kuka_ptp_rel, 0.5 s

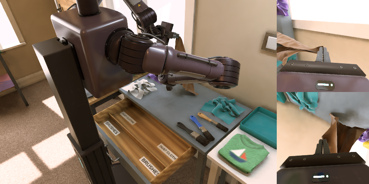R joints 67 35 -117 117 36 -79 44, 503 -57 1008, 85 0 -53, -28 84 -46, 3. L joints 126 12 -126 122 -69 -46 111, 554 60 1186, 91 0 -42, 42 0 91, 2. Torso joints 847. Base. Camera -241 -683 1613, 45 67 -59, 78 -61 -10

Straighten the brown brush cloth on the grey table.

R: PTP_REL {A1 -0.71, A2 9.45, A3 8.33, A4 5.71, A5 -12.97, A6 2.21, A7 -13.23}
R: GRIP(3.7)
L: PTP_REL {A1 0.22, A2 4.84, A3 -2.98, A4 1.77, A5 5.27, A6 -1.62, A7 -5.67}
L: GRIP(2.8)
